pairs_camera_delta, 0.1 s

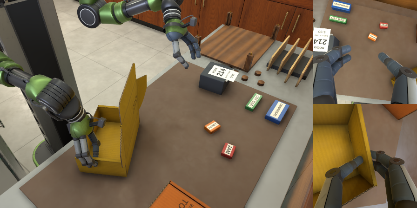R -195 176 770, 27 95 15, -23 21 -95, 5, tips 0 -12 143, 12 12 145, -12 10 147. L 122 -160 888, 49 82 30, -54 55 -64, 59, tips 0 39 145, 12 -37 146, -12 -38 146. Base. Camera 733, 0 -73 -68

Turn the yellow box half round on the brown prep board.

R: position x=-25 y=-6 z=+7 rotation rx=-0.3 ry=+11.5 rz=+10.5 grip=-5 thumb thumb_x=+0 thumb_y=+19 thumb_z=-9 index index_x=+0 index_y=-15 index_z=-6 middle middle_x=+0 middle_y=-20 middle_z=-10 | L: grip=+1 thumb thumb_x=+0 thumb_y=+0 thumb_z=+0 index index_x=+0 index_y=+0 index_z=+0 middle middle_x=+0 middle_y=+0 middle_z=+0 | base forward=+0 left=+0 turn_left=+0.0
